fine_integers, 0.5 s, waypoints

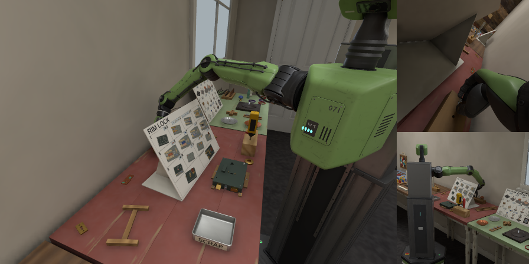R 372 -582 55, 6 -6 -100, 70 71 0, 16, tips 15 31 124, 24 61 125, 7 63 125, -10 40 66. Base. Camera 602 226 550, -44 -78 -45, -88 47 3
37203,-58230,5502,11630,28340,-500,1566,1508,3101,12422,2355,6083,12484,666,6252,12541,-986,4022,6613,0,0,0

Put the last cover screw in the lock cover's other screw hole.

37212,-58226,5412,11631,28346,-487,378,1510,3692,12427,2333,5451,12557,668,5417,12551,-986,4022,6622,0,0,1
